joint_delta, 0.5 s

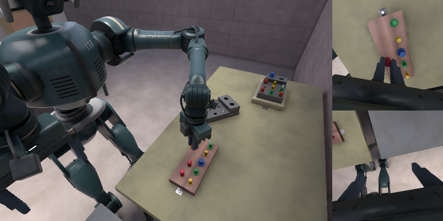R joints 124 63 -101 125 -66 97 -118, 339 -242 275, 0 0 -100, 0 -100 0, 110. L joints 91 29 -100 94 -90 81 -56, 474 105 93, 0 1 -100, 86 -51 0, 13. Torso joints 357. Base. Camera 625 -264 582, -44 63 -64, 84 54 -5

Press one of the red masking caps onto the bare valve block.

R500500500500501501500500 L518663505589504518228487 B500500500
